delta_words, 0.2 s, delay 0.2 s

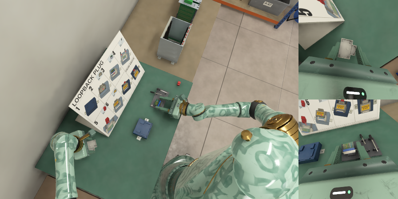R 151 1044 400, -84 41 35, 38 -1 93, 49. L -181 1008 165, 30 95 12, 32 2 -95, 49. Base. Camera 1075, 8 93 37, 100 -9 0

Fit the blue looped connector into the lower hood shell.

R right 0 tipaway 0 L right 39 up 3 near 11 tipnear 1 cw 18 tipleft 4 close 6 B500500500
